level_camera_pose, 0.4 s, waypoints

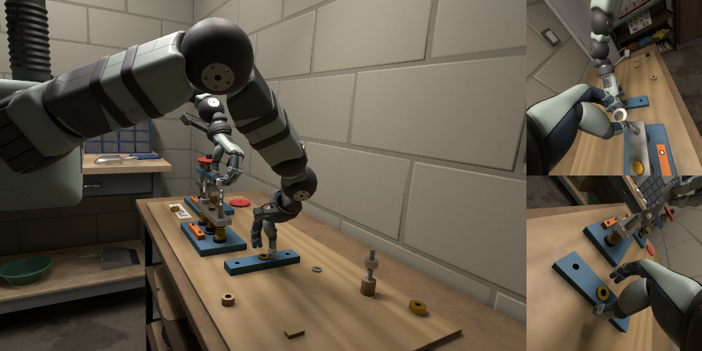R 19 303 686, 0 100 1, -47 -1 89, 53, tips 13 6 105, 20 72 106, 6 72 105, -8 34 55. L -90 164 768, -16 95 -27, -85 1 53, 20, tips 12 -22 104, 20 -53 105, 5 -55 105, -9 -36 47. Base. Camera 353, 1 19 98, 100 -6 0
R505576422500600501453499589053t500500500i500500500m500500500r500500500 L478541442484595473415501553020t500500500i500500500m500500500r500500500 B500500500

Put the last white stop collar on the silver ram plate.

R505576421500600501453499589054 L477549441484595474415500552006t501489497i499505498m500505498r500501500
